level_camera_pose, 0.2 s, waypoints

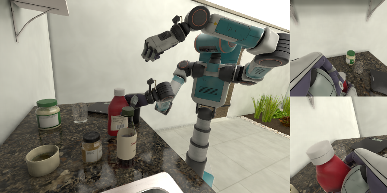R -100 224 566, -66 53 -53, -63 0 78, 52, tips 13 13 122, 21 80 123, 4 79 123, -13 78 120, -28 76 107. L 10 3 574, -28 80 53, 88 0 48, 0, tips 22 -45 80, 18 -48 118, 6 -37 88, -9 -31 78, -20 -32 71. Camera 355, 2 26 96, 100 -7 0
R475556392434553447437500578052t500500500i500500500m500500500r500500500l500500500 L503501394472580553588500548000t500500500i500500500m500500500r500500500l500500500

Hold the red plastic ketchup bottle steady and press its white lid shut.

R463555395434553446437500578037t503521496i499487499m501492498r500496500 L503499394472580553588500547000m500500499r500499500
